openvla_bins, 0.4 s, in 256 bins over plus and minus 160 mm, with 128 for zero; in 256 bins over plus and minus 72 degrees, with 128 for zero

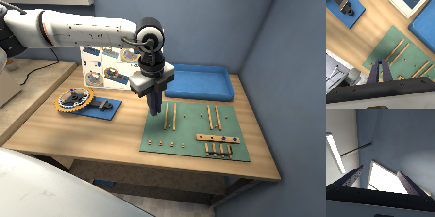R 134 -505 -251, -41 -85 33, 15 29 94, 128. L -29 8 509, 0 67 75, 76 -49 43, 12. Base. Head 22 48. Camera 1358, 0 -67 -74

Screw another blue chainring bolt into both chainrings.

128 128 128 128 128 128 255 56 114 140 128 111 109 13 128 128 128 128 128
